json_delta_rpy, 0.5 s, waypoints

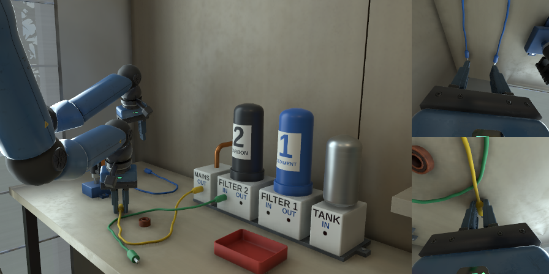R 424 155 15, 8 19 -98, -93 38 0, 16. L 566 395 158, 16 26 -95, -99 0 -16, 47. Base. Camera 83 -827 410, 52 83 -19, 85 -53 1

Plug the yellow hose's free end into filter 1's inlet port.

{"right": {"position": {"x": 17.6, "y": -29.4, "z": 72.0}, "rotation": {"roll": 0.1, "pitch": -0.1, "yaw": -11.4}, "grip": 0.00}, "base": {"forward": 0.1, "left": 0.0, "turn_left": 0.0}}
